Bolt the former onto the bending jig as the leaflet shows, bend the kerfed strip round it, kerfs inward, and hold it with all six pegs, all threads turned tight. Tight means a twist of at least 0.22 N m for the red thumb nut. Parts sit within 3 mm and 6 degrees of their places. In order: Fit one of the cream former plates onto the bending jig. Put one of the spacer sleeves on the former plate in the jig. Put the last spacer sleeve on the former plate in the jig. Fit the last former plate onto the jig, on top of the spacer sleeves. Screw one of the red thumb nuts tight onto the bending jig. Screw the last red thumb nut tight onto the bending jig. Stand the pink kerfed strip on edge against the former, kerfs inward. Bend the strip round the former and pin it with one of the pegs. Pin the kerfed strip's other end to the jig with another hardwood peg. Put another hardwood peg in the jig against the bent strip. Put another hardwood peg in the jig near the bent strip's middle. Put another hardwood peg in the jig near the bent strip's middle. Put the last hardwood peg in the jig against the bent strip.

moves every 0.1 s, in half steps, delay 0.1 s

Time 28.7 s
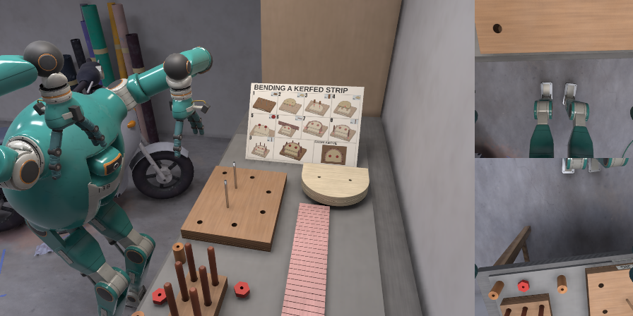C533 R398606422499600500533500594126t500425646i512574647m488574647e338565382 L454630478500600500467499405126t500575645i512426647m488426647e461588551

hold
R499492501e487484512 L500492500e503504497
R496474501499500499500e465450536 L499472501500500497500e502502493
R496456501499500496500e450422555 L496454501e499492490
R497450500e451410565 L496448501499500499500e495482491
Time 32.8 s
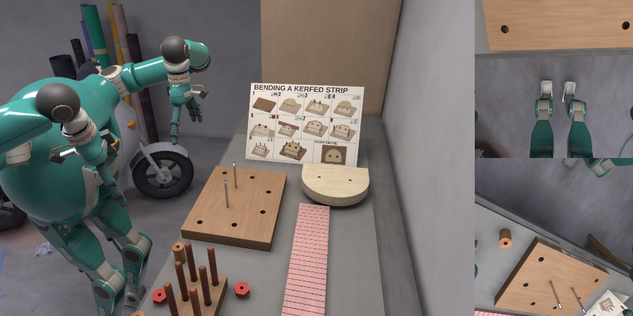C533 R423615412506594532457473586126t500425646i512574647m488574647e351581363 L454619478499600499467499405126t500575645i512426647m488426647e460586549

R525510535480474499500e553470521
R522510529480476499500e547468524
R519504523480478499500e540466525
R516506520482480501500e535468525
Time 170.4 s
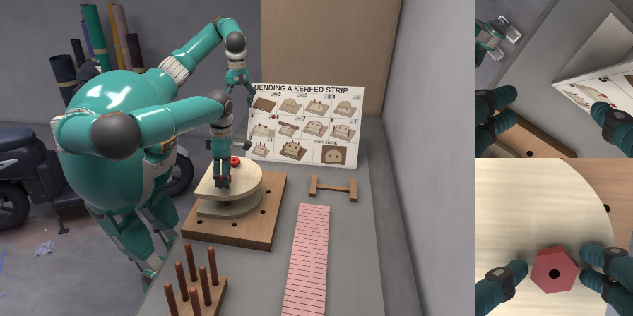C533 R482648452499600499498499400043t500470645i512529646m488530646e437578393 L494631545500600501593500537062t500540646i512461647m488461647e478575618

R499502499500392500500e502514496
R499502499499392499500
R500500500499392499500
R499500499500392500500e500514494
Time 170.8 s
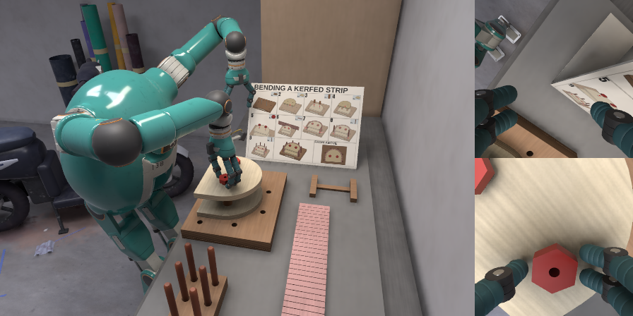C533 R482648452500600499572499430043t500470645i512529646m488530646e437581392 L494631545500600501593500537062t500540646i512461647m488461647e478574618

R499500499500392500500
R499500499500400500500
R500500500500438500500
R500500500500478500500
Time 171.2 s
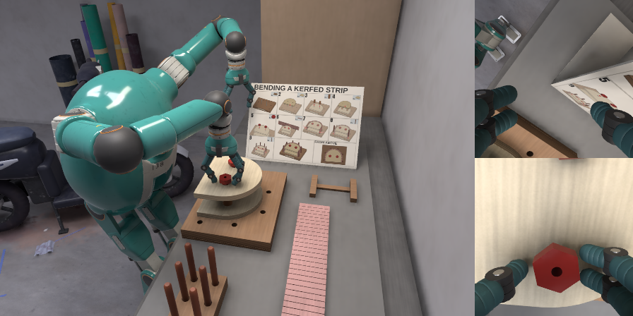C533 R482648452500600499600500498043t500470645i512529646m488530646e437585391 L494631545500600501593500537062t500540646i512461647m488461647e478575618

hold
hold
Rt500504500i500496500m500496500
R501500501500502500500t500507500i500493500m500493500
R501500501500504500500t500505499i500496499m500496499
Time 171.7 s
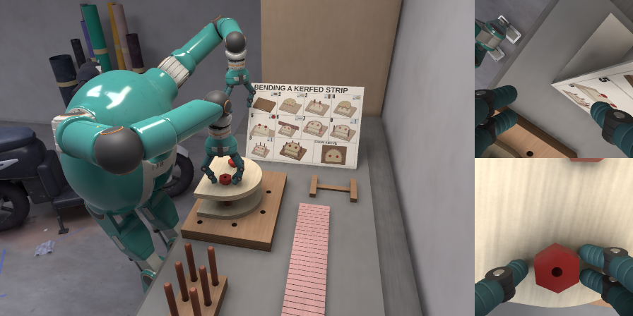C533 R482648452500600499600500502041t500470645i512529646m488529646e438585391 L494631545500600501593500537062t500540646i512461647m488461647e478575618

R500500503500508500500t500512497i500491498m500491498
R499500501500518500500t500518493i500486495m500486495e500492503
R499500501500534500500t500519493i500485496m500484496
R501500501500566500500t500520493i500483495m500482495
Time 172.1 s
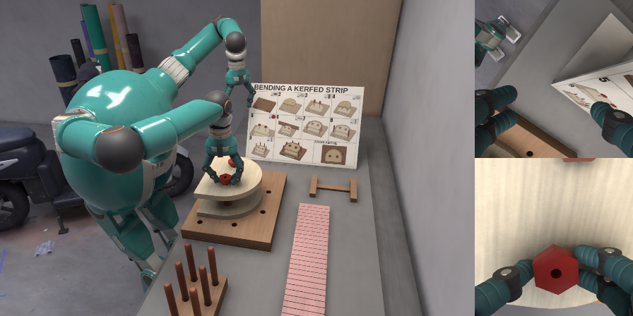C533 R482648452500600499600500494030t500477644i512524646m488525646e438584392 L494631545500600501593500537062t500540646i512461647m488461647e478575618

R501500501500594500500e500486506
R500500503500608500500
R501500501501610501500
R501500501501610501500e498484504
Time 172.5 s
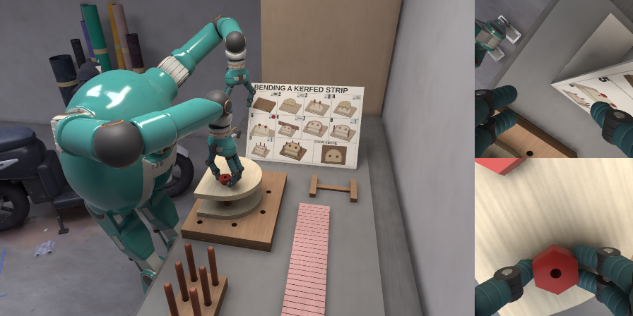C533 R482649452500600498577499436029t500477644i512523646m488524646e438582392 L494631545500600501593500537062t500540646i512461647m488461647e478574618

R501500501500610500500
R501500501500610500500
R503500500500610500500
R503500500500610500500e498480507
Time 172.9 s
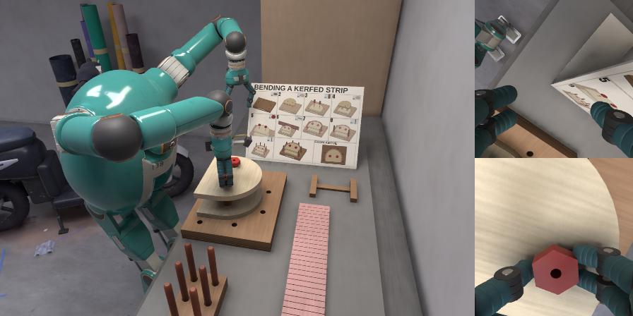C533 R482649453499600499504499400029t500477645i512523646m488524646e437579393 L494631545500600501593500537062t500540646i512461647m488461647e478574618

R503500500500608500500
R503500500500608500500
R503500500500610500500
R501500499501610499500e494480505
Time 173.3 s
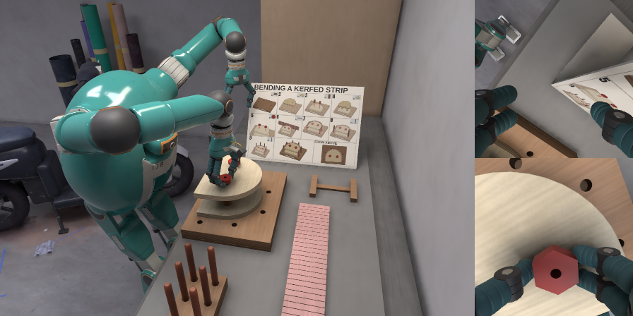C533 R482649453499600499430498429029t500477645i512523646m488524646e437575395 L494631545500600501593500537062t500540646i512461647m488461647e478575618

R501500499500610500500
R501500499500610500500
R501500499500610500500
R501498499500610500500e495476510
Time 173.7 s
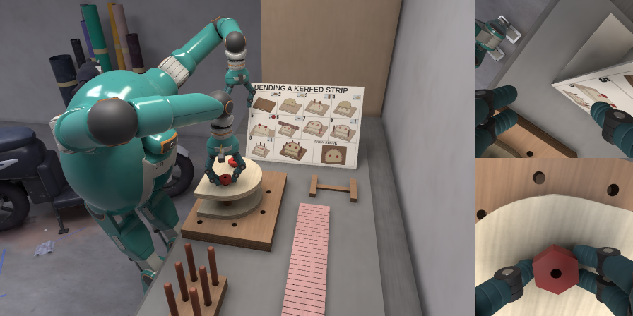C533 R482649452499600499400499505029t500477645i512523646m488524646e436572396 L494631545500600501593500537062t500540646i512461647m488461647e478575618

R501498499500610500500
R501500499500610500500
R500500500500610500500
R500498500500608500500e494476511
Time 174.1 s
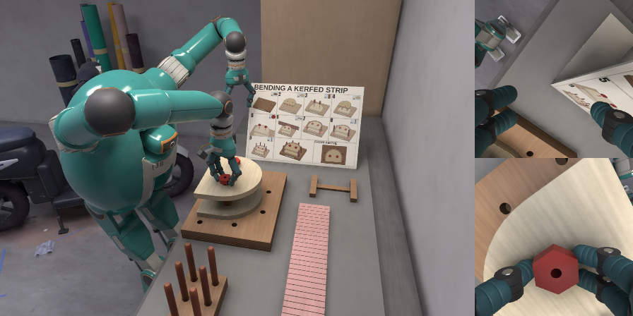C533 R482649452499600499436500577029t500477645i512524646m488524646e435567398 L494631545500600501593500537062t500540646i512461647m488461647e478574618

R500498500501608499500
R500498500501610499500
R500498500501606501500e498476518
R500500503501582501500e497472520
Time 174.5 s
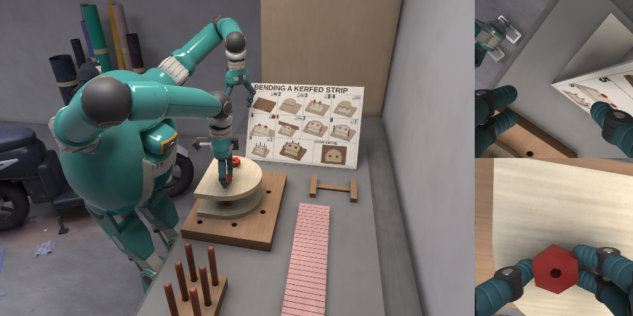C533 R482649452500600499514501599029t500477645i512523646m488524646e434562400 L494631545500600501593500537062t500540646i512461647m488461647e478575618

R500500506500556500500e495450541
R500500506500544500500i500485496m500484495e489416579
R501498504501542499500e487412600
R503498503501540499500e490432595
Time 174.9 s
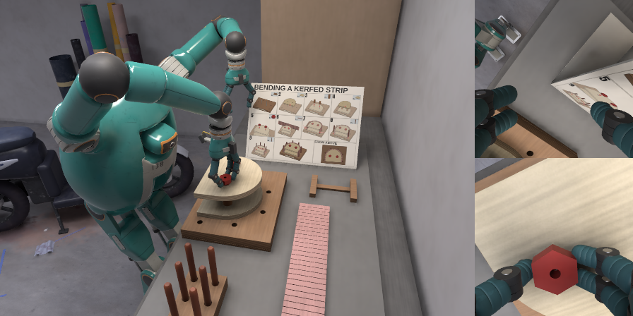C533 R482649452499600499559502580029t500477645i512523646m488523646e433551411 L494631544500600501593500537062t500540646i512461647m488461647e478574618

R503498503501526499500
Rt500519493i500487496m500485495
R503498503e498494510
Rt500518493m500486496e498494510
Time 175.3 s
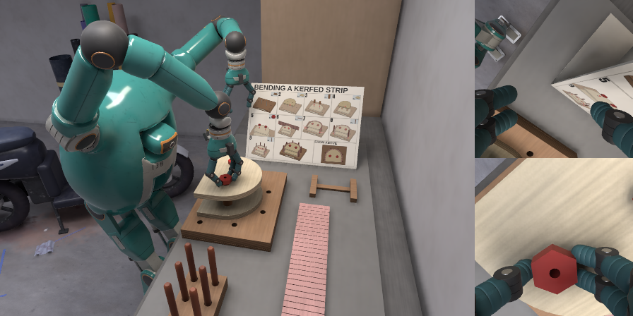C533 R481649451499600499575501567029t500476645i512523646m488523646e432542423 L494631545500600501593500537062t500540646i512461647m488461647e478574618

hold
R500500500500500500500i500488496
hold
hold
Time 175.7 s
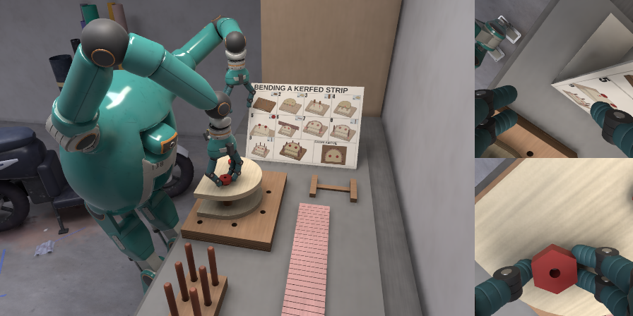C533 R481649451499600499575502566029t500476645i512523646m488523646e432541424 L494631545500600501593500537062t500540646i512461647m488461647e478575618

hold
R503498503500496500500t500517494i500489497m500487496
R503498503500494500500t500508498i500495499m500494499
R503498503500492497500t500499500i500501500m500501500
R503498503500484497500t500499500i500502500m500502500
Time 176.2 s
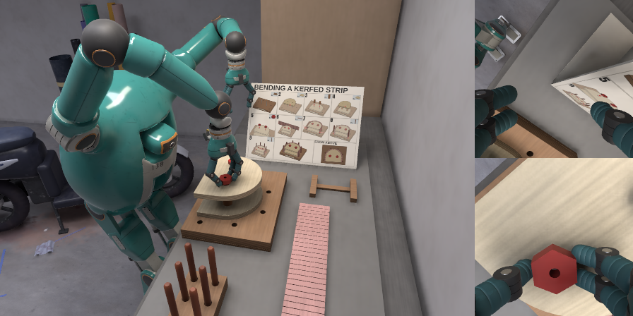C533 R481649452499600499573502568030t500476645i512523646m488523646e432541424 L494631545500600501593500537062t500540646i512461647m488461647e478575618

R503498500500468500500t500498500i500503500m500503500
R503500500500450500500t500498500i500504500m500504500
R501502499500422500500t500497500i500505500m500505500e506530453
R500502500499400501500t500497499e507542441
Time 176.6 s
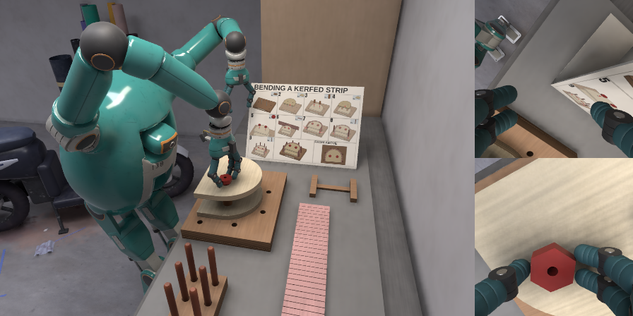C533 R482649452500600499556501583038t500471646i512526647m488526647e432543421 L494631545500600501593500537062t500540646i512461647m488461647e478575618

R501502499497392500500
R501502499499392499500t500499500
R500500500500392500500i500501500
R500500500499390501500
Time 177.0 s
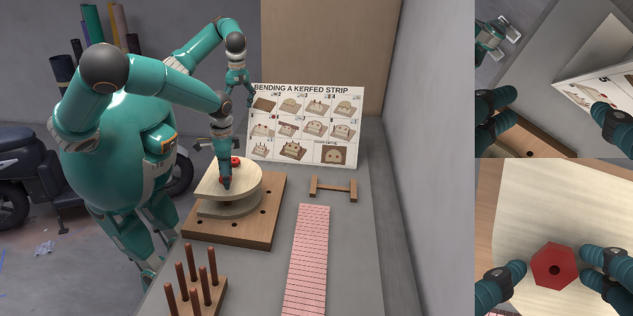C533 R482649452500600499480501598044t500468645i512529647m488530647e433551410 L494631545500600501593500537062t500540646i512461647m488461647e478575618

R500500500499390499500t500501500
R501500501499392499500e502522479
R500502503500392500500
R500500503499390501500
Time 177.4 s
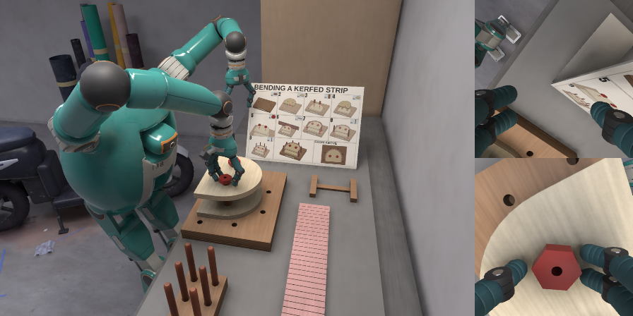C533 R483649452500600499414500551044t500469645i512530647m488530647e434557404 L494631545500600501593500537062t500540646i512461647m488461647e478575618

R500502500499390499500e502520484
R500500500499390499500
R499500501500390500500
R499500501500392500500
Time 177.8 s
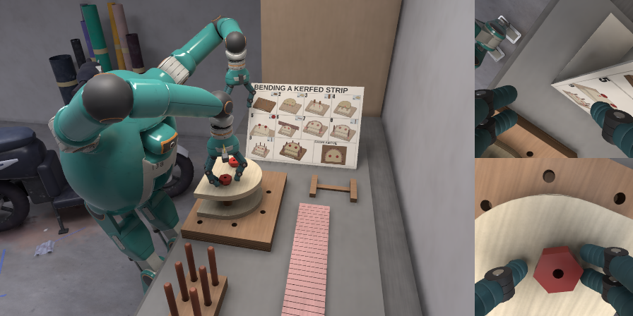C533 R483649452500600499404499471044t500469645i512530647m488530647e435563401 L494631545500600501593500537062t500540646i512461647m488461647e478575618

R499502501499392499500e505520490
R499500501499390499500
R499500501500390500500e503516492
R497500500500390500500
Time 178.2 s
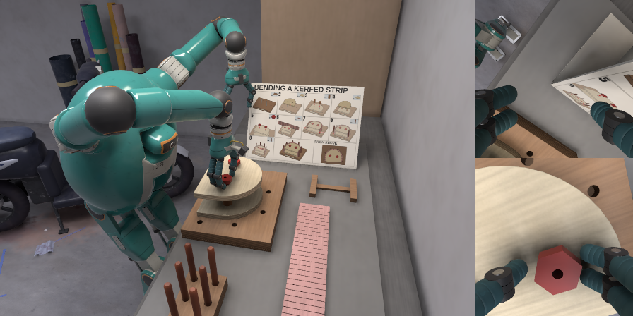C533 R482649453500600499457499410044t500469645i512530647m488530647e436568398 L494631545500600501593500537062t500540646i512461647m488461647e478575618

R497500500500390500500
R499500499500390500500e503520492
R499502499499392499500
R497500500499392499500
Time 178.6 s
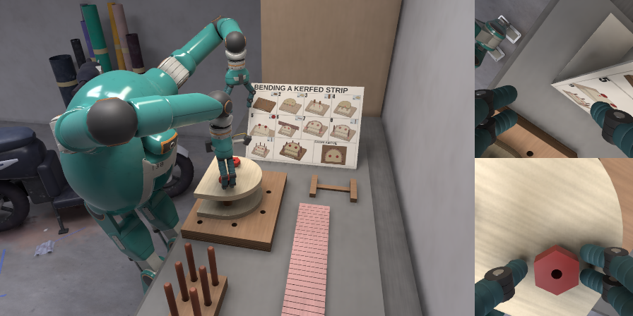C533 R482649453499600499538500408044t500469645i512530647m488530647e436572396 L494631545500600501593500537062t500540646i512461647m488461647e478575618

R499500499499390501500e504516496
R499500499500398500500
R499500499500436500500
hold
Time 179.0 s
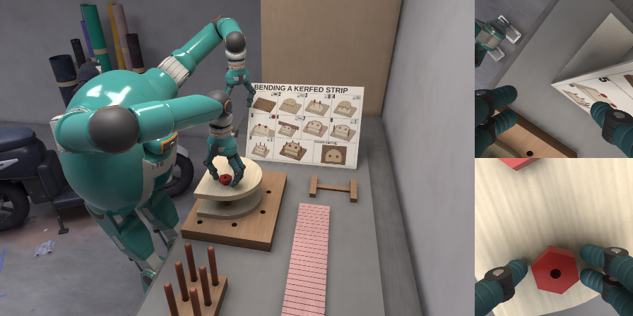C533 R482649452500600499593500464044t500469645i512530647m488530647e437576394 L494631545500600501593500537062t500540646i512461647m488461647e478574618

hold
R501500501500500500500
hold
Rt500504500i500496500m500496500
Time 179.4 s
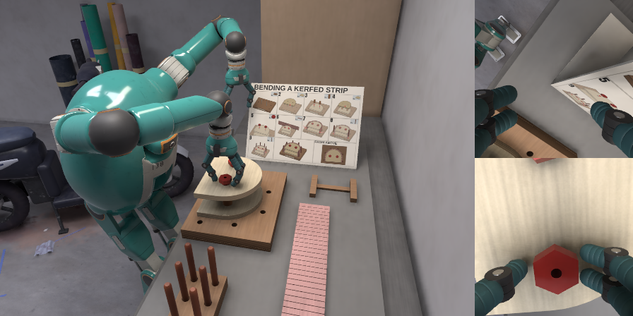C533 R482649452499600499596500473044t500469645i512530647m488530647e437576394 L494631545500600501593500537062t500540646i512461647m488461647e478574618

Rt500508500i500493500m500493500
R500500500500502500500t500506499i500495499m500495499
R500500500500504500500t500502500i500498500m500497500
R500500500500508500500t500503499i500497499m500497499
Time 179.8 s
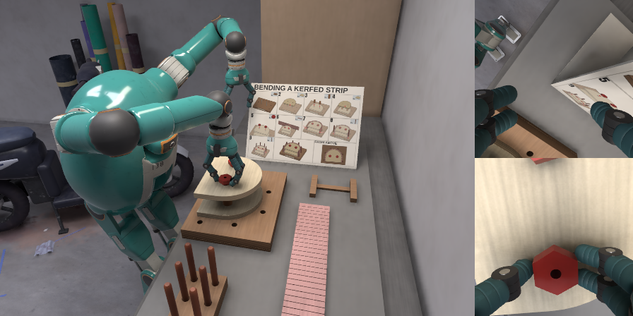C533 R482649452499600499596500472033t500475645i512525646m488525646e437576394 L494631545500600501593500537062t500540646i512461647m488461647e478574618

R499500501500518500500t500512497i500491498m500491498
R500500503500534500500t500520493i500485496m500485496e498488504
R501500501500562500500t500521492i500483495m500483495
R501500501500588500500t500521492i500482495m500483495
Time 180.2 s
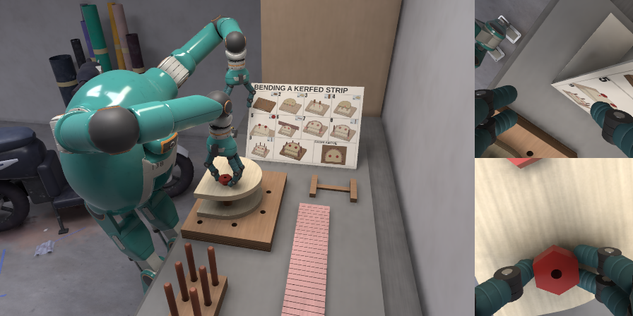C533 R482649452499600499588500453030t500477645i512524646m488523646e437575394 L494631545500600501593500537062t500540646i512461647m488461647e478574618

R503500503500600500500
R503500503500602500500m500484495e500478511
R503500503501602499500t500520492i500483495
R503500503501602499500
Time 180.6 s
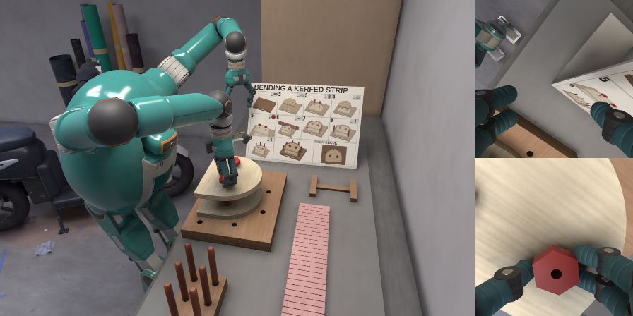C533 R482649453499600498533499406029t500477645i512524646m488523646e436572396 L494631545500600501593500537062t500540646i512461647m488461647e478574618

R504500502501602501500
R504500502501602501500e500478511
R504498502500602500500
R503498500501602499500t500519493i500484495m500485495
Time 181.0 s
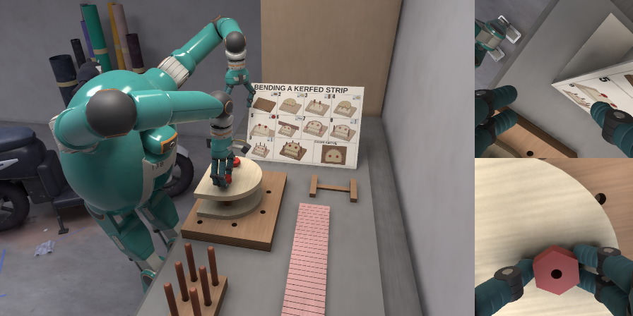C533 R482649453499600499457498409029t500477645i512524646m488523646e436568398 L494631545500600501593500537062t500540646i512461647m488461647e478575618

R503500500501602499500
R503500500500602500500e495476513
R503498500500602500500
R503498500501602499500
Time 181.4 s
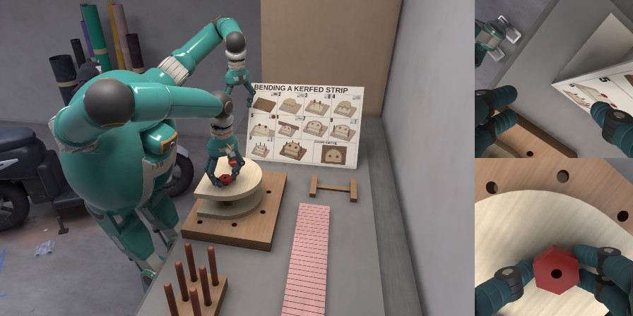C533 R482649452499600498406498465029t500477645i512524646m488523646e435564400 L494631545500600501593500537062t500540646i512461647m488461647e478574618

R503498500501602499500e495476515
R501498501501602499500
R501498501501602499500
R501498501503602500500
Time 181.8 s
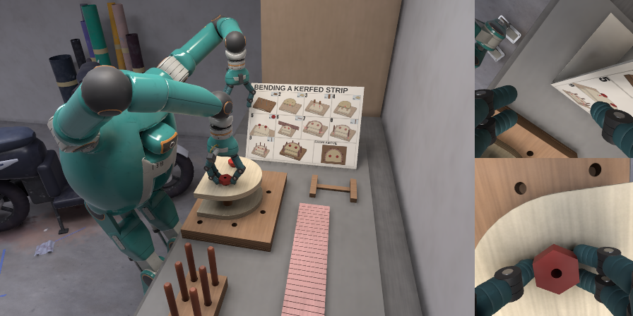C533 R482649452499600498409500541029t500477645i512524646m488523646e435559404 L494631545500600501593500537062t500540646i512461647m488461647e478574618

R501498501501602501500e497474523
R501498501500602500500
R503498503501602499500
R501498504501602499500
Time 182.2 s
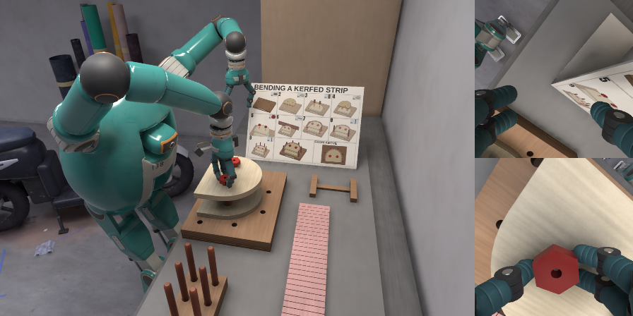C533 R482649451499600498463501593029t500477645i512524646m488523646e434554408 L494631545500600501593500537062t500540646i512461647m488461647e478574618

R501498504501602499500e496470534
R501498504501602499500
R501498504503602500500t500519493m500487496
R503498506503594500500
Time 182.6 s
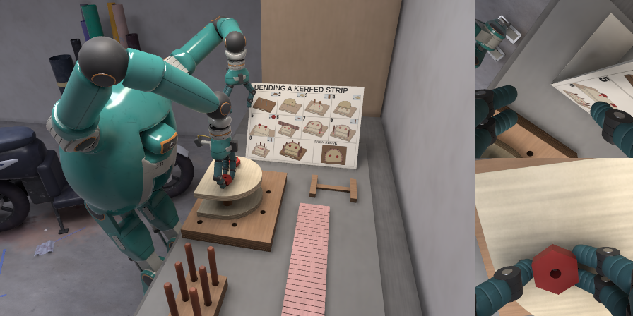C533 R481649451499600498539502592029t500476645i512523646m488522646e432548414 L494631545500600501593500537062t500540646i512461647m488461647e478574618

R504498504500558500500
R504498504500522500500
R504498504501504499500
hold
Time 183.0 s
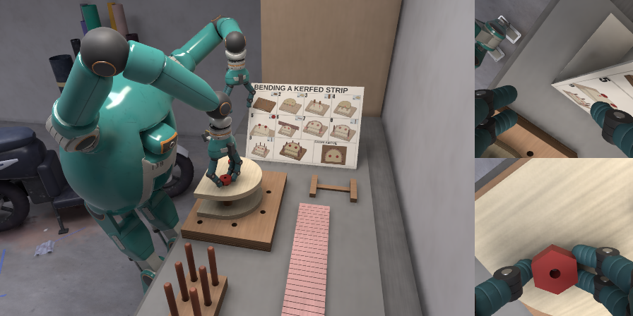C533 R481649452499600498569502572029t500476645i512523646m488522646e432544419 L494631545500600501593500537062t500540646i512461647m488461647e478574618

R500500500500500500500
hold
R501500501
hold
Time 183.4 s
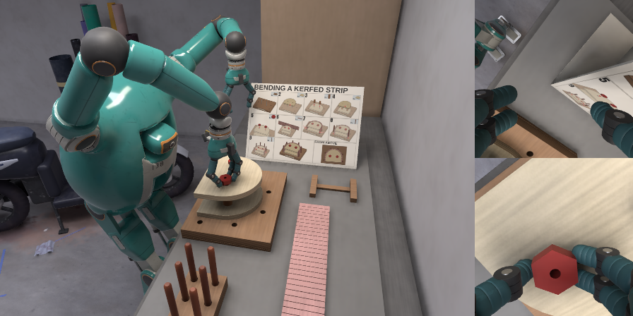C533 R481649451499600498570502572029t500476645i512523646m488522646e432544419 L494631545500600501593500537062t500540646i512461647m488461647e478574618

R500500500500500500500
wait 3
Rt500518494i500487496m500488497
R501498501501496499500t500509497i500493498m500494498
R503498503501492499500t500499500i500500501m500500499
R503498503501490499500t500498500i500501500m500501500
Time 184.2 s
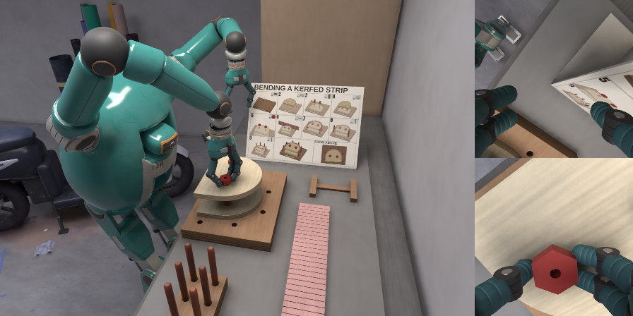C533 R481649451499600498569502572030t500476645i512523646m488522646e432544419 L494631545500600501593500537062t500540646i512461647m488461647e478574618

R503498503500486500500t500498500i500503500m500503500
R501500501500470500500t500498499i500504499m500504500
R501500499499448499500t500497500i500505500m500506500
R500502497499422499500t500497500
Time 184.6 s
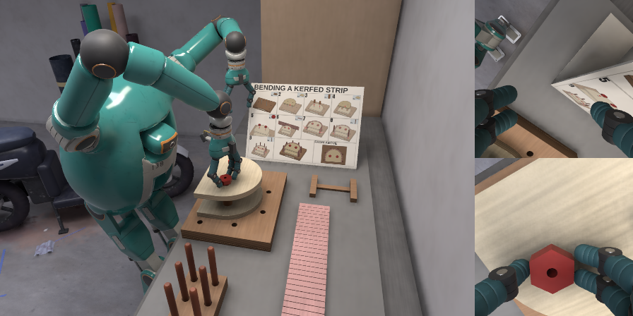C533 R482649452499600499558501581037t500472645i512526646m488525646e432546417 L494631545500600501593500537062t500540646i512461647m488461647e478574618

R500502500499402501500
R500500500499394501500t500499500
R501500499500390500500
R501500499500390500500
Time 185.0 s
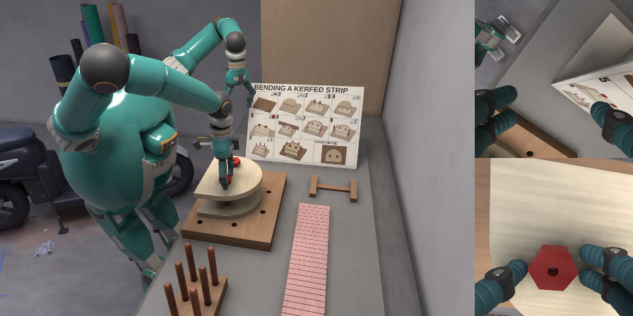C533 R482649452499600499493501600043t500469645i512529647m488529646e433551411 L494631545500600501593500537062t500540646i512461647m488461647e478574618

R501502501499390499500e505524479
R501502501499390499500
R500500503499390499500
R500500500500392500500e502522482
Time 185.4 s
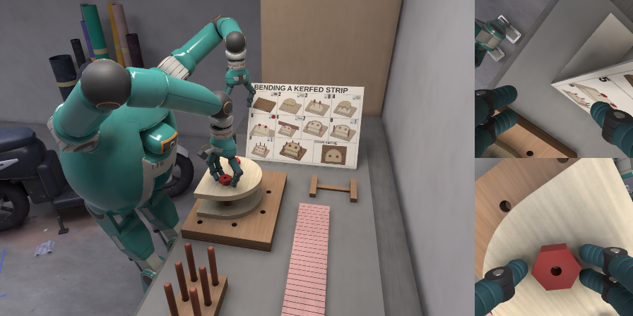C533 R483649452500600499421500561043t500469645i512529647m488529646e434557405 L494631545500600500593500537062t500540646i512461647m488461647e478574618

R500500500499392501500
R500500503499390499500
R499502501499390499500
R499502501500390500500e505520490
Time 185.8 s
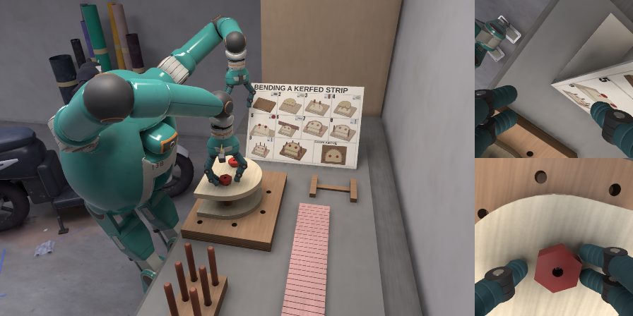C533 R483649452500600499401499483043t500469645i512529647m488529646e435563401 L494631545500600501593500537062t500540646i512461647m488461647e478574618

R499500501500390500500
R499498501499390499500
R499498501499390499500
R497502500499390501500e504518493
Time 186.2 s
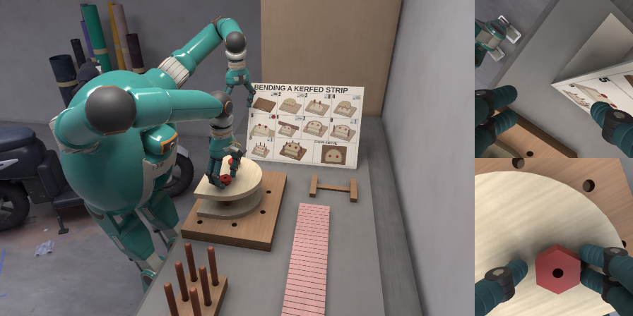C533 R482649453500600499447499415043t500469645i512529647m488529646e436568398 L494631545500600500593500537062t500540646i512461647m488461647e478575618

R499502499500390500500
R500500500500390500500
R497502500500390500500e503516494
R497500500500390500500
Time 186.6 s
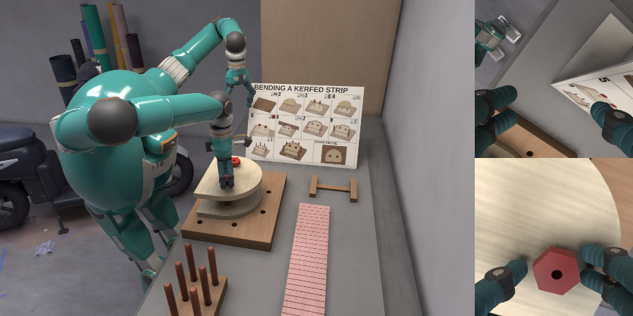C533 R482649453499600499527499404043t500469645i512529647m488529646e437572396 L494631545500600501593500537062t500540646i512461647m488461647e478575618

R499500499500390500500
R497502497500390500500e502518493
R500500497500398500500
R500500500499436499500
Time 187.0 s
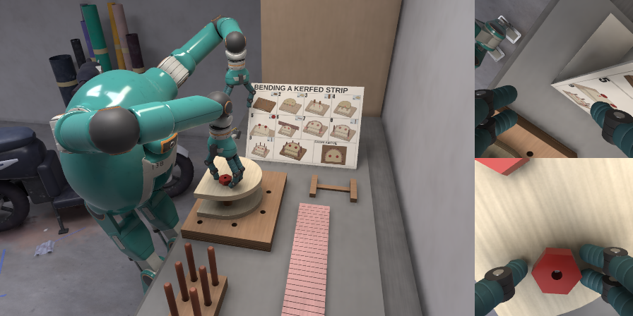C533 R482649453499600499590500456043t500469645i512529647m488529646e437576394 L494631545500600501593500537062t500540646i512461647m488461647e478574618

R500500500500478500500
hold
R500500500
Rt500504500i500496500m500497500
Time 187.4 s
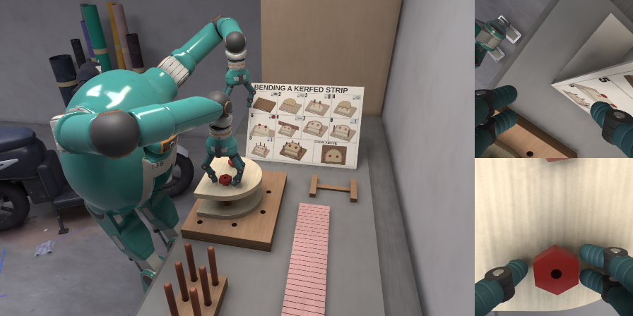C533 R482649452499600499598501483043t500469645i512529647m488529646e437577394 L494631545500600501593500537062t500540646i512461647m488461647e478574618

Rt500510500i500495500m500490500
R500500500500502500500i500495500
R500500500500504500500t500505500i500495500m500496500
R500500500500506500500t500499500i500495500m500501500
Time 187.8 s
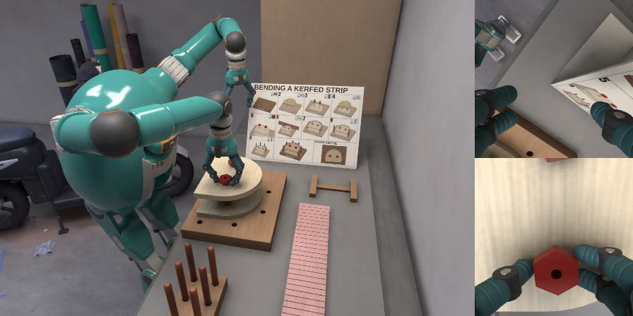C533 R482649452499600499598501482033t500475646i512525647m488524647e437577394 L494631545500600501593500537062t500540646i512461647m488461647e478574618

R500500500500518500500t500505498i500497499m500496499
R500500500500536500500t500514495i500492497m500489497
R500502500500566500500t500517494i500490496m500487496e500488506
R500500500500592500500i500491497
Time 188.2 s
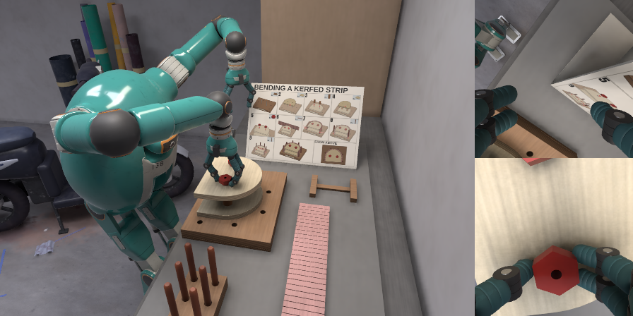C533 R482649453499600499592500461030t500476645i512523646m488524647e437577394 L494631545500600501593500537062t500540646i512461647m488461647e478574618

R501500501500602500500t500516495i500490497m500487496
R501500501500604500500e497478508
R500500500500606500500t500515496i500491498
R500500500500606500500
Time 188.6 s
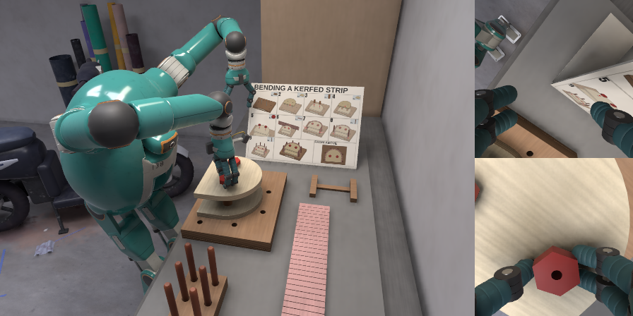C533 R482649453499600499539499408029t500477645i512523646m488524646e437573396 L494631545500600501593500537062t500540646i512461647m488461647e478574618

R500500500500606500500t500516494i500489497m500486496e497480508
R500500500500606500500t500517493i500488496m500484495
R500500500501606501500t500519493i500487496
R500500500503606500500t500518493e497480508
